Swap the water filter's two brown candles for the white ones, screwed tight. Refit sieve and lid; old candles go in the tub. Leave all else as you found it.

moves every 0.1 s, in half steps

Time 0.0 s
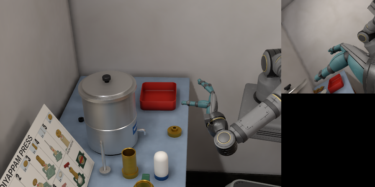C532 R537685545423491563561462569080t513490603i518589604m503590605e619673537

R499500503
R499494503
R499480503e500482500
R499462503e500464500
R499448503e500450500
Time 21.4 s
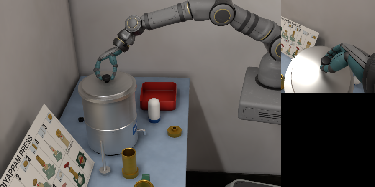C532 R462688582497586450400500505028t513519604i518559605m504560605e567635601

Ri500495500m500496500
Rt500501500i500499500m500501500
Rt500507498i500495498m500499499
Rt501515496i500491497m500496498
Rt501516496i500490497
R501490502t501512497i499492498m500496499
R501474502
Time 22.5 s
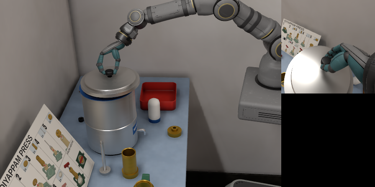C532 R467680579499587450400500502025t513521604i518557605m503559605e571629600

R603470442500478500500
R610480437500476500500t502518495i499487497m500494498
R611486435500474500500
R611490435500472500500
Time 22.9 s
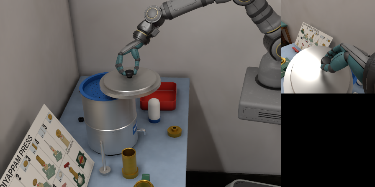C532 R487676567506587450401499488024t513521604i517557605m503559605e585616599

R611494435499472498500
R608498438499470498500
R599512443499472498500
R585530450500474500500
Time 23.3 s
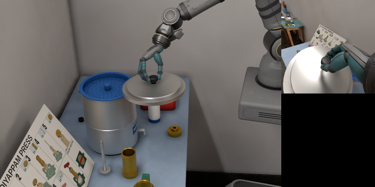C532 R507676555514587452405499470024t513521604i517557606m503558605e597609599

R567558460500474500500
R550584471499472498500
R531606484499472498500
R514620491499472498500e428540498
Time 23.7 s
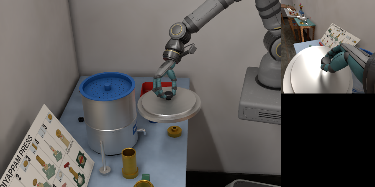C532 R517690548523587455411500454024t513521604i517557606m503558605e594611599

R505626496500472500500
R500628500500472500500
R499628503500472500500
R499628503500474500500
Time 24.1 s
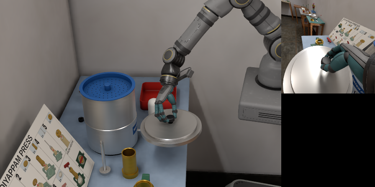C532 R518715548531586460421500439024t513521604i517557606m503558605e578622599

R501624502500478500500
R501618502501482502500
R501600502501486502500
R498574501501490502500
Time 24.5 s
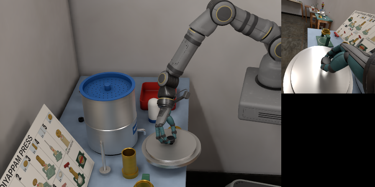C532 R518737548536587465430500429024t513521604i517557606m503558605e565638601

R501542502500494500500
R501518502
hold
hold
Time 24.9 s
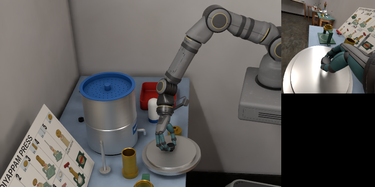C532 R518743548537587466432500427024t513521604i517557606m503558605e563643601

hold
hold
hold
hold
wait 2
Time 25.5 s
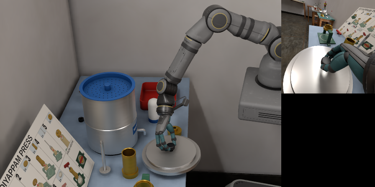C532 R518743548537587466432500427024t513521604i517557606m503558605e563643601

R503510501499500504500
R504522501501500508500
R505530503
R501528502501500504500
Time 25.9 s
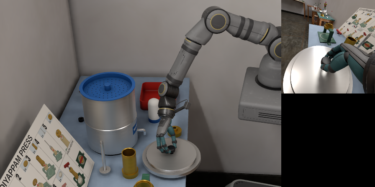C532 R519747548534588466432498427024t513521604i517557606m503558605e562645602

R501518502
hold
R501500502
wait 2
Rt501509498i500493498m500497499
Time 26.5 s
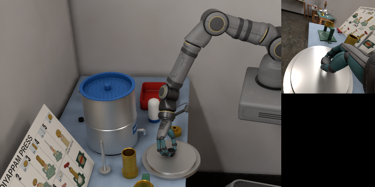C532 R519750548533588467432498427024t513521604i517557606m503558605e561647602

R501496502t499500500i500499500m500500501
Rt500499500i500501500m500501500
R501492502t500499500i500502500m500502500
R497476505t500499500i500502500m500503500
R492456509t500498500i500503500m500503500e513468494
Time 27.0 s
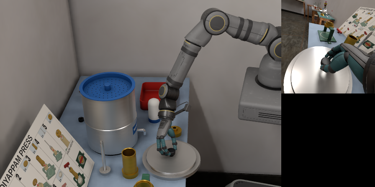C532 R518748548533588466432498427028t512519604i517559606m503560605e562645602

R483424518500508500500t500492500i500510500m500508500e525446494
R472398524500516500500i500509500e537430497
R462380531499524498500e546422500
R455372536499530498500e550426499
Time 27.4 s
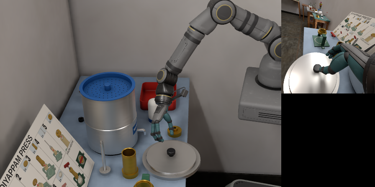C532 R513731552530588464426498433043t512512604i517568606m503568605e568634602

R453370536497534499500e554430497
R452370534497536499500
R452372534499538498500
R450372535499540498500m501500500
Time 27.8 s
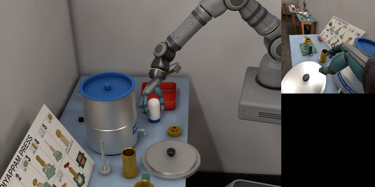C532 R504707558522588457412498452045t512511604i517568606m503568605e578621601

R447376538499540498500
R444384541497540499500
R431414547497536499500
R417448556497534499500
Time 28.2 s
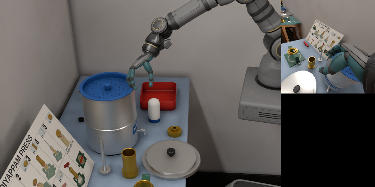C532 R493686565511587452403499475045t512511604i517568606m504568605e585616599

R402480567499534498500
R391492573500534500500
R393498572500530500500
R401502565498526501500
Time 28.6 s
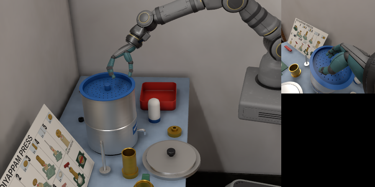C532 R474683578502587451400500496045t512511604i517568606m504568605e575625600

R424502552498518501500
R446502536499512503500
R473500519
hold
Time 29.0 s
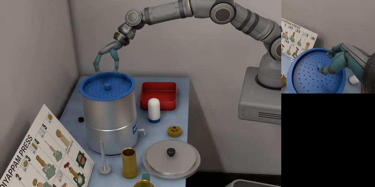C532 R462683585497586450400500505045t512511604i517568606m504568605e567634601

hold
R501498502500500500500
hold
hold
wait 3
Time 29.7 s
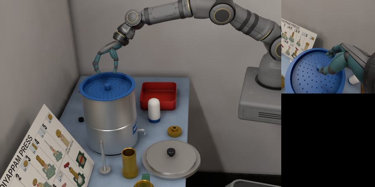C532 R462683585497587450400500505045t512511604i517568606m504568605e567635601

R501520496t500505500i500495499m500495500
R499540490
R498556486i500495500
R498556488i500499500m499500500
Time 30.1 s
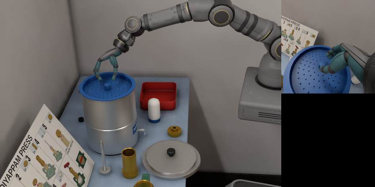C532 R462691583497587450400500505036t512515604i517564605m504564605e566636601

R499544490t501508499i500495500m500498500
R502532493t500501500i500499500m500499500
R501518497t501507499i500494499m500497500
Rt500498500i500501500m500499500
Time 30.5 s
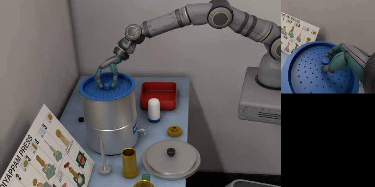C532 R462696582497587450400500505028t513520604i517560605m504562605e565638601

R501500502
hold
hold
Rt500501500i500498500m500498500
Rt500504500i500496500m500496500
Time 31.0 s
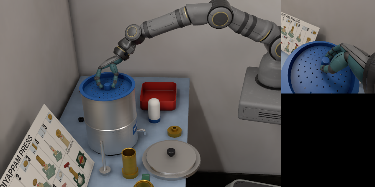C532 R462697582497587450400500505030t513518604i517561605m504561605e565638601

Rm500496500
Ri500496500m500496500
Rt500503500i500496500m500496500
Ri500496500m500496500
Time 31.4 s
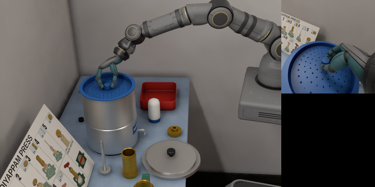C532 R462697582497587450400500505022t513521604i517556605m504556605e565638601

Rt500503500i500496500m500496500
Rt500498500i500496500m500496500
Rt500499500i501500500m500501500
Rt500506499i500497499m500499499
Rt501512497i500495498m500499499
Rt501514497i499492498m500496499
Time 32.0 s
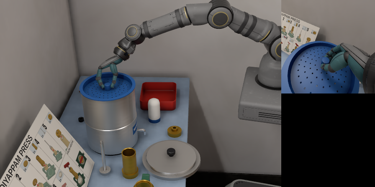C532 R462697582497587450400500505019t513522604i518554605m504554605e565638601

R500496500t501512497
R500482500i500491497m500495498
R501468502t501512497
R501454502
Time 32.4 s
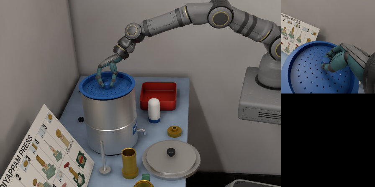C532 R462694582497586450400500505017t513523604i518553605m503553605e565637601

R504448501
R520442491500496500500e519470488
R539440479500490500500
R569452461500484500500
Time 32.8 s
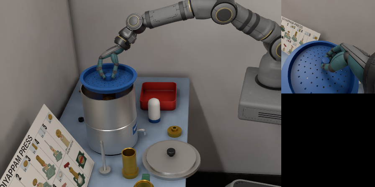C532 R465684580499587450400500503017t513523604i518553605m503553604e569632599

R592466447500480500500
R608480438500478500500
R613490434500476500500
R613496434499474498500
